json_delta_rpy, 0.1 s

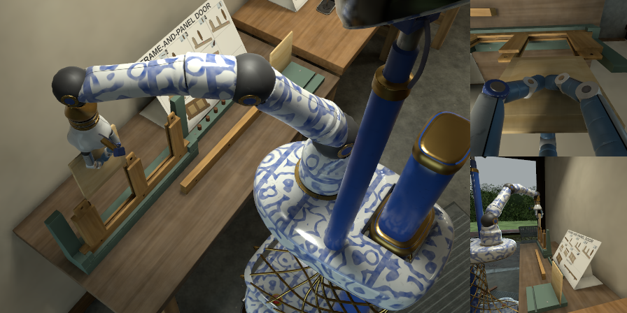R 483 374 354, 7 1 -100, 48 88 4, 10, tips 0 -12 144, 6 -2 144, -19 9 147. Base. Camera -137 661 1242, 35 -45 -82, -79 -62 0

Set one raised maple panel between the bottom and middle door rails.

{"arm": {"position": {"x": 0.1, "y": -0.2, "z": -5.0}, "grip": 0.00}}
